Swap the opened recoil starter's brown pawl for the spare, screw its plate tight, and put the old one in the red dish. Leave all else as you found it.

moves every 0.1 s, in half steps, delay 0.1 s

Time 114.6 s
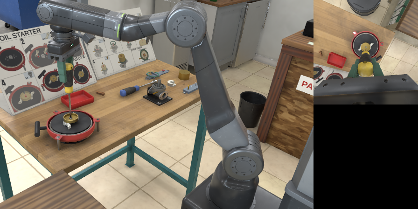C530 R437612475500600500463500407032e525551444

R505506504498618499500
R506506502500618500500
R509506502500618500500
R509506502500618500500
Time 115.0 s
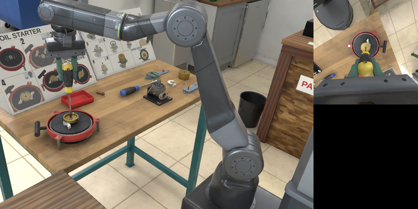C530 R438612475500600500406500467032e525550444

R507506501500618500500
R508506499500610500500
R506506499500570500500
R503506500498528499500
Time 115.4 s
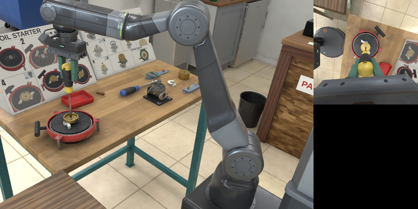C530 R439612475499600500410499544032e527550444

hold
hold
R503500500
R503494500501494498500
R500492500501454498500
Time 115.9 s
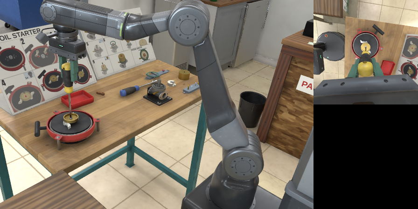C530 R439612475499600500413500549032e526550444

R500492500500410500500
R500496500500388500500
R498498499500386500500
R497498498500386500500
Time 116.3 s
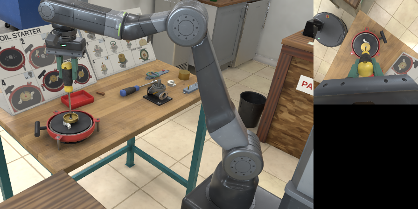C530 R438611476500600500400500496032e526550444

R497498498500384500500
R500498497500384500500
R501498496500384500500
R502498494500384500500
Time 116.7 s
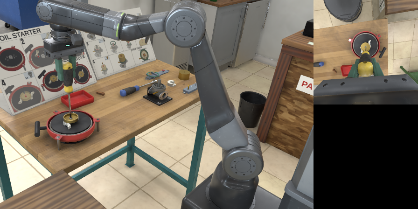C530 R437611475500600500437500422032e525551444

R502498494499384502500
R504498495499384502500
R505498497500384500500
R507498495502386501500
